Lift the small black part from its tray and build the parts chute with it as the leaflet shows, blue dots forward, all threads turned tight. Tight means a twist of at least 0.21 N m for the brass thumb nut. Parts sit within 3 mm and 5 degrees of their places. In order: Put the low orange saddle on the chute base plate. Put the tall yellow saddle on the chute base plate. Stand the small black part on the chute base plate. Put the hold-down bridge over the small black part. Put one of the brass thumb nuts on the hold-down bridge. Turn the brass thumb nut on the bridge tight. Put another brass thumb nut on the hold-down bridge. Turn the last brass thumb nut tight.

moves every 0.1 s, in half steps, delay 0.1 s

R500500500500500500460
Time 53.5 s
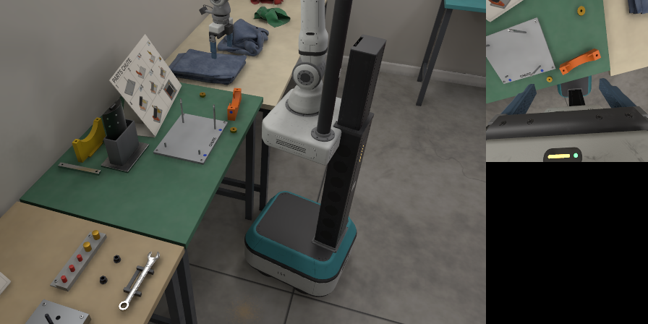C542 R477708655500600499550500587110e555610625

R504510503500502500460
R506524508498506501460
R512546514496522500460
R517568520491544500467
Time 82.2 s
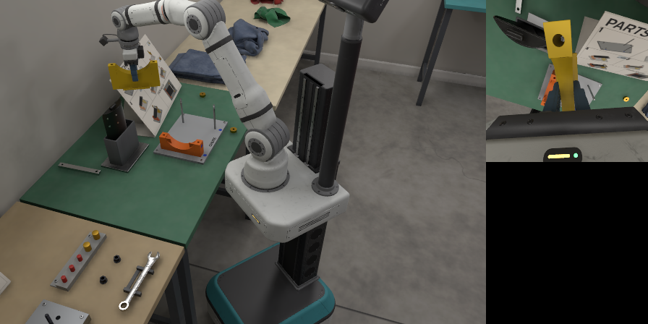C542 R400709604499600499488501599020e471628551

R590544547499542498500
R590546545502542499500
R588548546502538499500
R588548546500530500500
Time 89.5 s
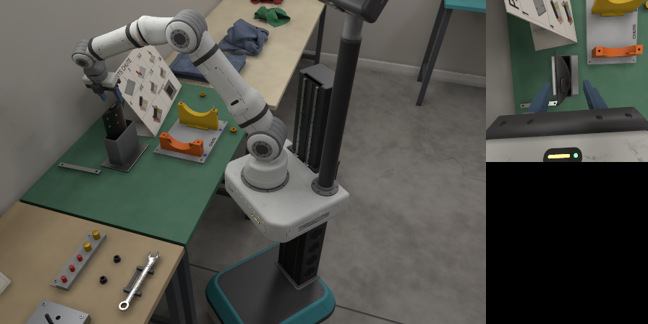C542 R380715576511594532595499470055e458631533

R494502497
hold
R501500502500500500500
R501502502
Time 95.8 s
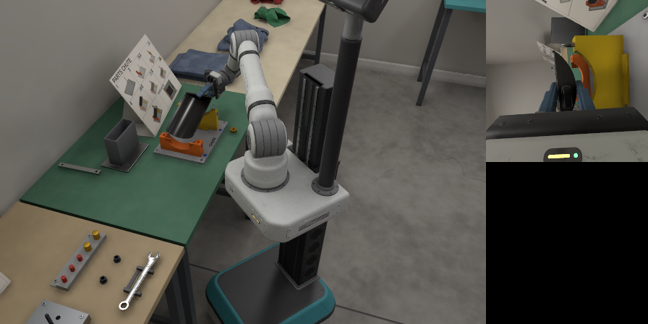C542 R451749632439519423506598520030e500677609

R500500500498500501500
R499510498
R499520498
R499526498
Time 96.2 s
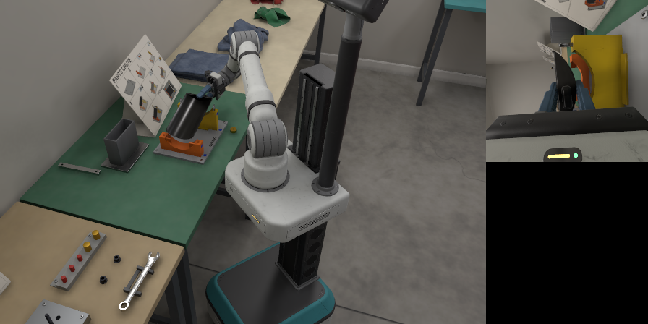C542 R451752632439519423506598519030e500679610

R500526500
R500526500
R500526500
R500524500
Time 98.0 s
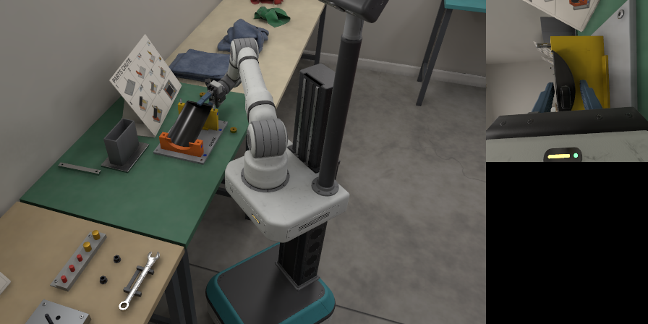C542 R451760632439518423505598519044e500685612

R512496514
R522492529502500499503
R528488540
R524482542505500497500
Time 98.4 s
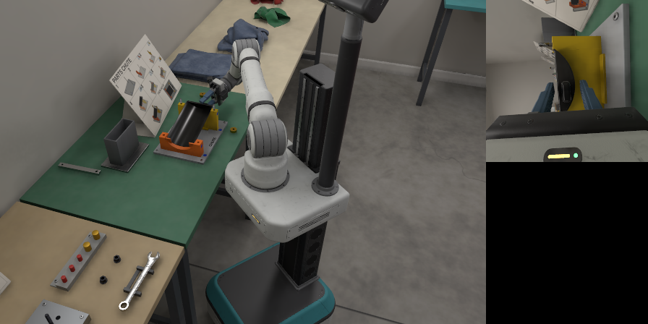C542 R455759637439519423506598520047e502688613

R510468536518498491500
R491452525530498484500
R471444509538496482500
R460444496540496481500
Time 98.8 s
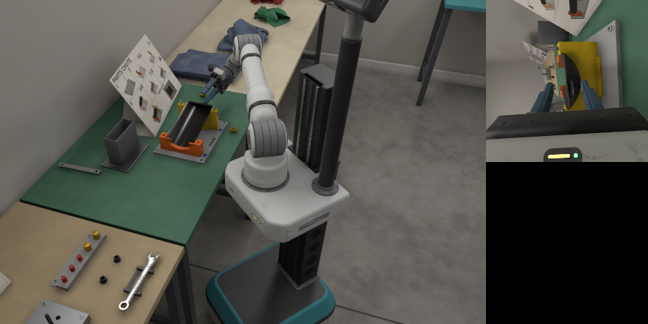C542 R455752642442535426513593534047e502681611

R447444485540494481500
R438446472539494479500
R428454459537494480500
R426460451534494482500
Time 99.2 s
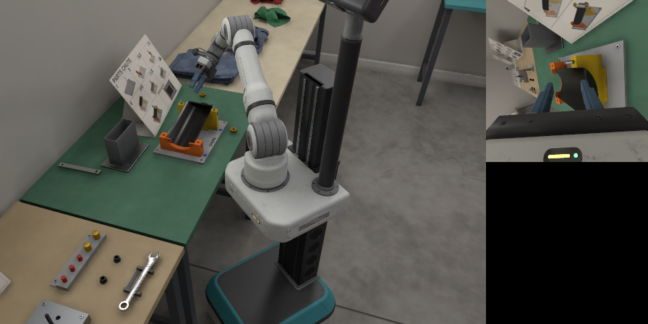C542 R441739637453565440525575562047e493654596

R425470444530494484500
R424476441528494485500
R422484437528494485500
R423488435527494486500
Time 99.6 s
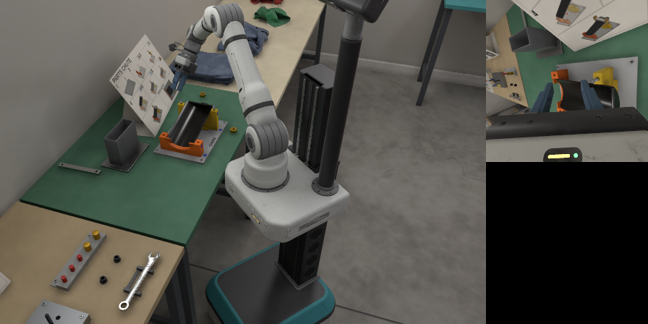C542 R427735626463580452529559576047e486644585

R423494435525494487500
R423498435522496486500
R423504432520496487500
R423506432520494487500
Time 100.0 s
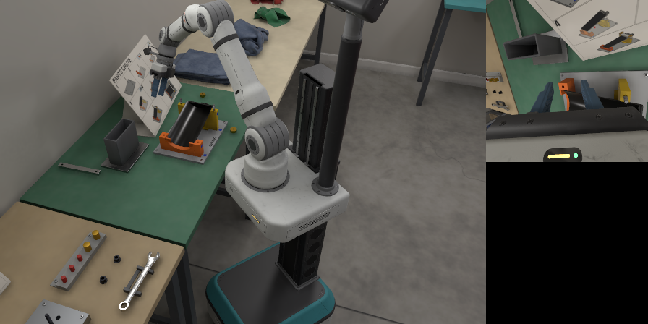C542 R410734613474590466532541585047e477636571

R424510434520494487500
R423512435521494489500
R423516435520494487500
R423518435519496488500
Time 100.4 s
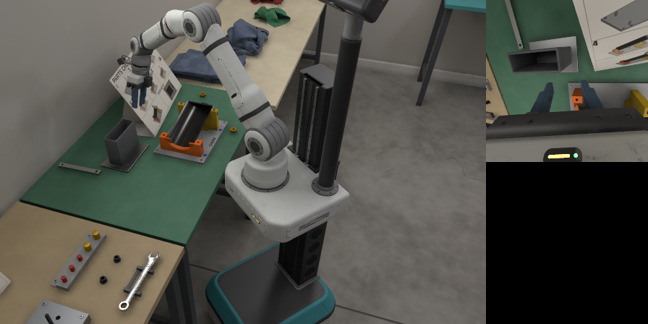C542 R392737597486597481531523592047e464636558

R423522435519496488500
R423524436519494488500
R423526436517494489500
R422530437515494490500
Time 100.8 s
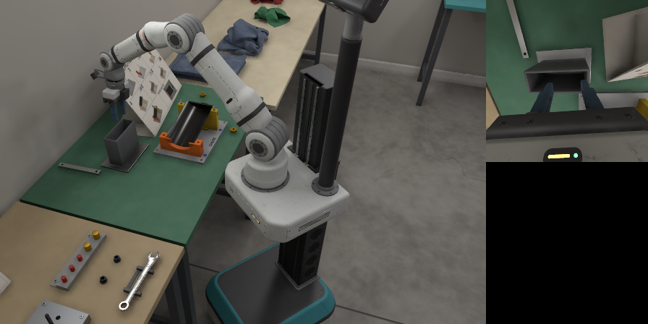C542 R378741585495600492529509595047e455640552

R423534439510496493500
R423536439507498496500
R424540441504498498500
R424546441
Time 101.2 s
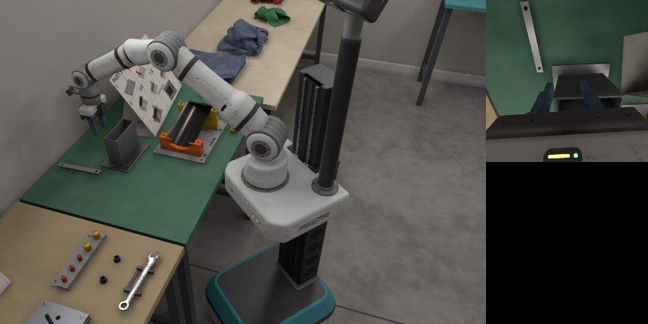C542 R359750571501600499527501596047e439654544

R424554445
R428560450
R437568458
R449572468
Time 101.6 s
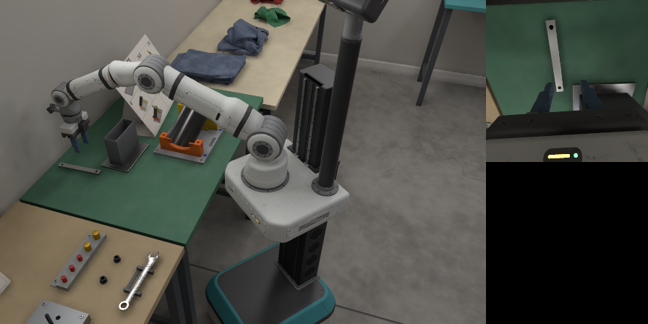C542 R344762561501600499527500596047e427672540

R469564480
R486548491
R496524497
hold
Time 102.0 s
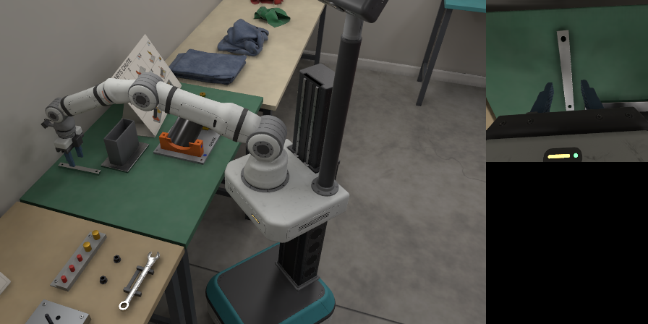C542 R339772558501600499526501596047e424682539

hold
hold
hold
R499512503
R499526503
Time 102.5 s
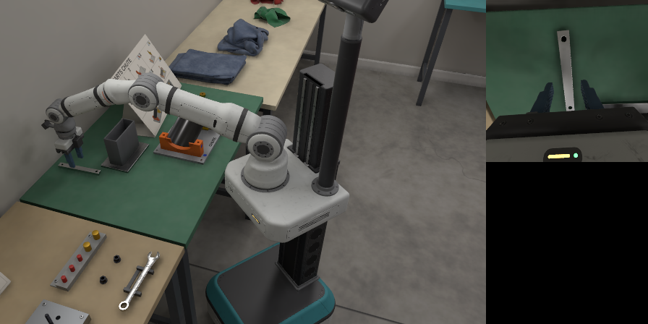C542 R339773558500600499526501596047e423683539

R501538502
R500540500
R502534499
R500526500
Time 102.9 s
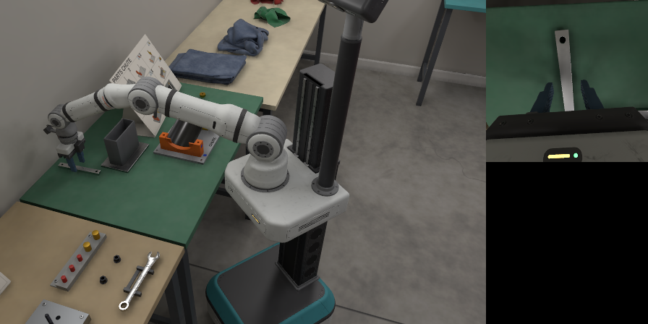C542 R339779558501600499526501596047e423687539

R500512500
hold
hold
R500500500500500500460
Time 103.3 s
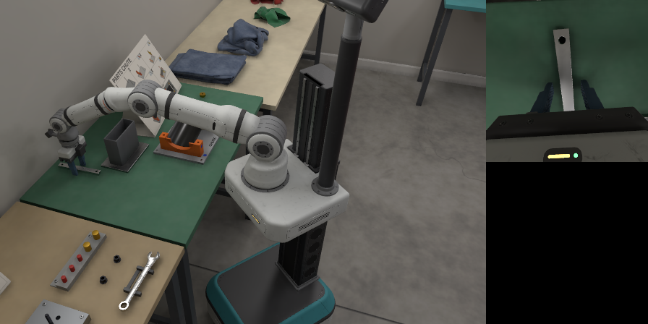C542 R339783558500600499526501596047e422689539

R500500500500500500460
R500500500500500500460
R500498500500500500463
hold
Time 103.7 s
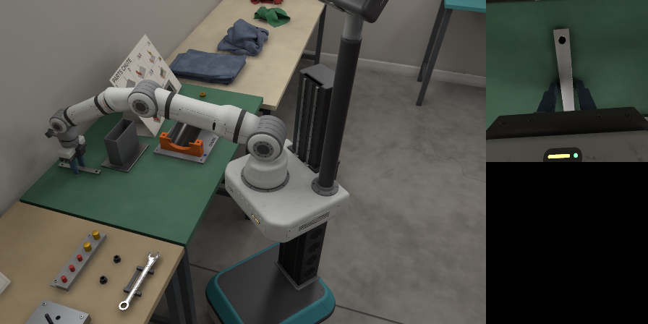C542 R339783558500600499526501596024e422689539

R500500500
hold
hold
R500482500
R504460503500504500500
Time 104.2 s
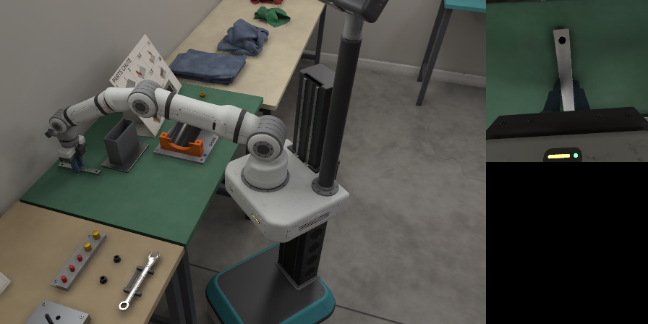C542 R339782558501600499526501596019e422688539

R512432510500522500500
R525414518500546500500
R537406528500566500500
R547408534500578500500
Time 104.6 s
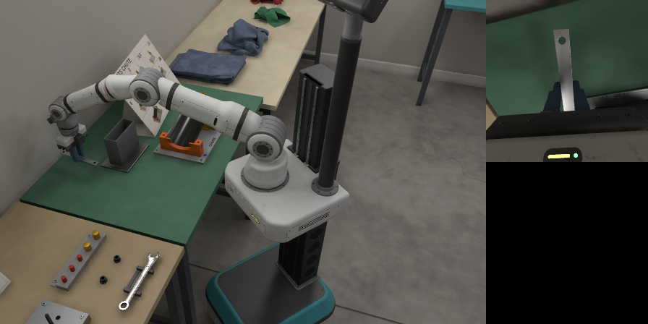C542 R344766562500600499554501584019e427673541

R554414537500580500500
R559420539500580500500
R568428543499578498500
R573434545499576498500
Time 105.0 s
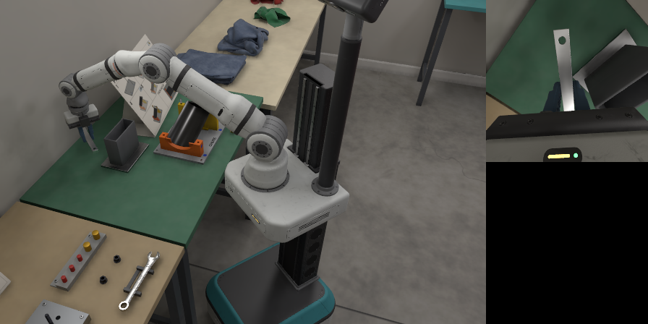C542 R356749570500600499591501540019e438655543

R580444548499574498500
R585454550499574498500
R588464551500572500500
R589472553502568499500
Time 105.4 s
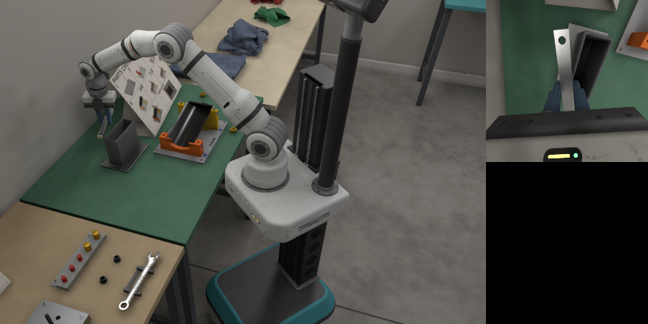C542 R374739580499600499599500487019e451641546

R590480554501566497500
R592486555499564498500
R592492555500564500500
R592496555500562500500
